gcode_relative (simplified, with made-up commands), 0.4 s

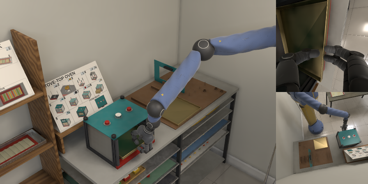R 942 116 85, 37 -23 -90, -76 47 -44, 11, tips 0 -18 158, 15 16 159, -15 16 160. Base. Camera 594 1622 1440, 19 -82 -54, -98 -21 -2

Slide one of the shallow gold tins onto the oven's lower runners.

G91 G1 X6.1 Y-3.4 Z1.1 A-6.2 B-10.2 C0.6 S12.4
M100 (thumb) 0.0 -0.4 1.0
M100 (index) 0.0 0.4 1.1
